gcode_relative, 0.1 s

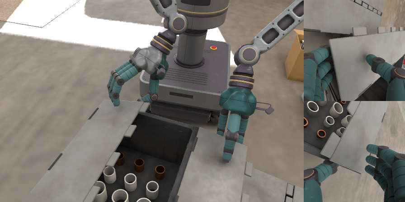R 778 -176 538, 53 -41 -74, 30 -73 62, 71, tips 0 -51 232, 37 47 235, 0 48 235, -37 47 235. L 868 229 464, 65 -2 -76, 75 -12 65, 70, tips 0 50 232, 37 -48 235, 0 -48 235, -37 -48 235. Camera 1496 85 1213, -73 -16 -66, -23 97 2

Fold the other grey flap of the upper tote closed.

T1 G91 G1 X0.0 Y5.4 Z-0.5 A-0.5 B2.5 C3.0 S70.0
T2 G91 G1 X0.0 Y-0.1 Z0.0 A0.0 B0.0 C0.0 S70.1
